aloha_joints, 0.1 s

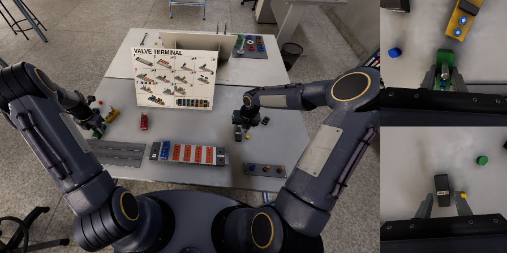R joints 8 48 12 96 -42 45 32, 497 -192 46, 0 0 -100, 0 -100 0, 43. L joints 28 44 -17 84 -6 42 -40, 438 505 20, 0 0 -100, -8 -100 0, 30. Torso joints 556. Base. Head 6 57. Camera 43 8 736, 54 5 -84, 10 -100 0
[0.481, 0.763, -0.300, 1.457, -0.096, 0.725, -0.693, 0.27, 0.137, 0.831, 0.201, 1.676, -0.734, 0.791, 0.565, 0.39, 0.556, 0.000, 0.000, 0.000, 0.098, 0.990]

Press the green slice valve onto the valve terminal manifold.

[0.469, 0.738, -0.303, 1.464, -0.099, 0.746, -0.689, 0.00, 0.137, 0.830, 0.201, 1.676, -0.734, 0.790, 0.565, 0.39, 0.556, 0.000, 0.000, 0.000, 0.097, 0.990]
